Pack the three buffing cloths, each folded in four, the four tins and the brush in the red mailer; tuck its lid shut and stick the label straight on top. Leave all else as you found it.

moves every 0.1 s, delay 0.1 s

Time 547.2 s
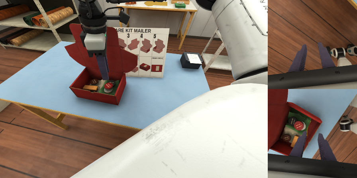C552 R468571323495600499515500401036e547503327 L360582251500600500583500555036e374524177 E468552

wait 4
R499500501
hold
hold
hold
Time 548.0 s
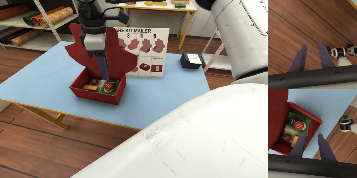C552 R468571323495600499515500401036e546503327 L360582250500600500583500555036e374524177 E468552

R500498500e500495499 L500498500
R500492500e500489499 L500491500e500492500
R500483499e500483499 L500483500e500485500
R500476499e500479499 L500477500e500481501
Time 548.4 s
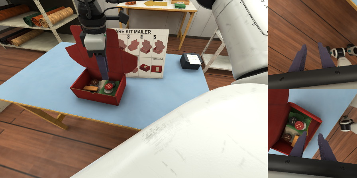C552 R468570323495600499515500401036e546502326 L360581250500600500583500555036e374524177 E468552

R500474500e500478499 L500475500e500479501
R500478500e500480500 L500478500e500479500
R500482500e500481500 L500481500e500480500
R500483500e500482500 L500482500e500482500
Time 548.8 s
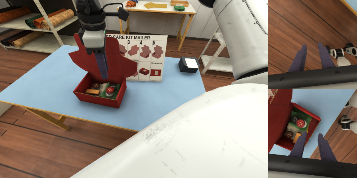C552 R468569323495600499515500401036e546501326 L360580251500600500583500555036e374524177 E468552

R500486500e500484501 L500486500e500483499
Re500490501 Le500489499
hold
hold
